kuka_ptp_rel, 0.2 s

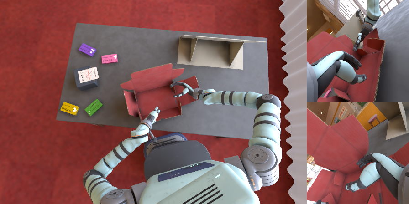R joints 46 52 -91 87 59 31 91, 444 -103 881, 0 100 -7, 94 -2 -34, 62, tips 13 2 104, 18 76 105, 4 77 106. L joints 15 35 -55 120 19 -53 45, 341 30 866, 23 -20 -95, -69 66 -30, 25, tips 13 -21 104, 18 -58 105, 4 -59 105. Torso joints 333. Base. Camera 199 66 1886, 21 -4 -98, -27 -96 -2

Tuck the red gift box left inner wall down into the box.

R: PTP_REL {A1 -0.01, A2 -0.01, A3 0.03, A4 0.03, A5 0.05, A6 -0.06, A7 -0.05}
R: GRIP(68.8)
L: PTP_REL {A1 -15.86, A2 -6.99, A3 3.78, A4 2.83, A5 -23.03, A6 1.99, A7 5.82}
L: GRIP(20.2)
L: SET_thumb({thumb_x 0.0, thumb_y 1.0, thumb_z -0.1})
L: SET_index({index_x 0.0, index_y -1.4, index_z 1.2})
